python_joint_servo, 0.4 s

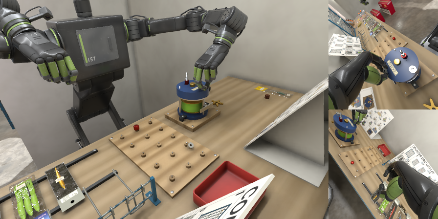R joints 137 75 -111 130 -85 69 -148, 384 -241 234, 0 0 -100, 91 42 0, 13, tips 18 27 106, 18 67 108, 6 43 74, -10 40 66, -22 39 60. L joints 96 37 -92 68 127 -78 -68, 541 160 146, 1 1 -100, 11 99 1, 8, tips 16 -36 123, 25 -61 125, 6 -58 124, -10 -43 55, -22 -42 51. Torso joints 359. Base. Camera 920 -343 408, -67 55 -49, 66 75 -7
right.servo_j([2.383, 1.311, -1.940, 2.262, -1.478, 1.201, -2.589])
right.gripper.move(0.013)
right.move_thumb(0.018, 0.027, 0.106)
right.move_index(0.018, 0.067, 0.108)
right.move_middle(0.006, 0.043, 0.074)
right.move_ring(-0.010, 0.040, 0.066)
right.move_little(-0.022, 0.039, 0.060)
left.servo_j([1.680, 0.644, -1.611, 1.182, 2.224, -1.363, -1.189])
left.gripper.move(0.008)
left.move_thumb(0.016, -0.036, 0.123)
left.move_index(0.025, -0.061, 0.125)
left.move_middle(0.006, -0.058, 0.124)
left.move_ring(-0.010, -0.043, 0.055)
left.move_little(-0.022, -0.042, 0.051)
torso.move(0.359)
base.move(0.000, 0.000, 0.000)

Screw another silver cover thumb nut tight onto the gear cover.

right.servo_j([2.384, 1.310, -1.939, 2.262, -1.477, 1.202, -2.588])
right.gripper.move(0.014)
right.move_thumb(0.018, 0.026, 0.106)
right.move_index(0.017, 0.068, 0.108)
right.move_middle(0.006, 0.044, 0.074)
right.move_little(-0.021, 0.039, 0.059)
left.servo_j([1.645, 0.301, -1.571, 0.641, 2.189, -1.936, -1.947])
left.gripper.move(0.000)
left.move_thumb(0.015, -0.048, 0.119)
left.move_index(0.023, -0.051, 0.123)
left.move_middle(0.006, -0.052, 0.122)
left.move_ring(-0.010, -0.043, 0.056)
